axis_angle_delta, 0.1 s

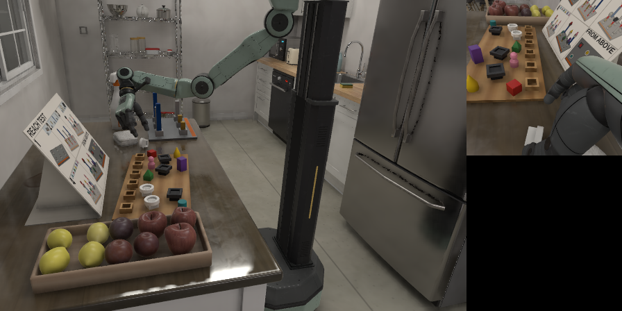R 650 -1 994, -42 25 -87, 48 88 2, 47, tips 20 11 149, 20 101 150, 8 52 89, -14 48 80. Base. Camera 609 1398 1462, -23 -89 -39, -97 23 4

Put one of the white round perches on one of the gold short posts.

position: 0.0 -0.1 -0.8; rotation: -0.25 0.04 0.97 5.4; gripper: 4.7; thumb: 0.0 0.0 0.0; index: 0.0 0.0 0.0; middle: 0.0 0.0 0.0; ring: 0.0 0.0 0.0
base: 0.0 0.0 0.0
